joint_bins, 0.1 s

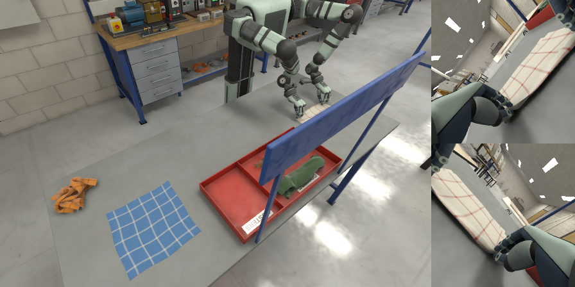R joints 86 -5 46 105 77 63 36, 442 -31 20, 26 0 -96, 96 0 26, 0, tips 12 34 103, 18 45 105, 4 46 105, -11 46 103. L joints 100 11 16 121 16 71 -4, 440 169 18, 26 -1 -97, -97 0 -26, 0, tips 13 -34 104, 20 -45 106, 2 -44 105, -11 -46 103. Torso joints 834. Base. Camera 963 -925 770, -58 39 -72, 56 83 -1

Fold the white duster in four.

128 128 128 128 128 128 128 82 128 127 128 128 129 127 128 130 128 128 129 128 128 128 128 128 128 128 128 83 128 129 127 128 125 128 128 126 128 128 129 127 128 128 128 128
